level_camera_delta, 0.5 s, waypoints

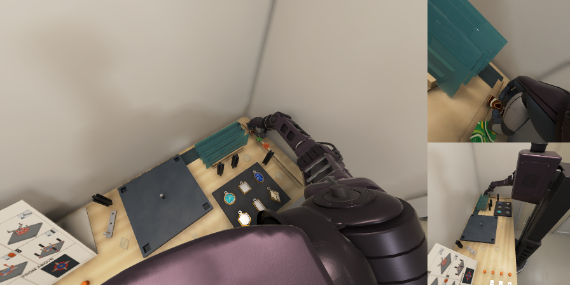R 198 694 497, 0 100 0, -58 0 81, 12, tips 14 22 90, 15 56 91, 5 37 63, -8 34 56, -18 33 50. Base. Camera 1554, 0 85 53, 100 0 0

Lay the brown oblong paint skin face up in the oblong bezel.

R500501500500500500492t500504499i501493498m500500497r500500497l501500498 B500500500
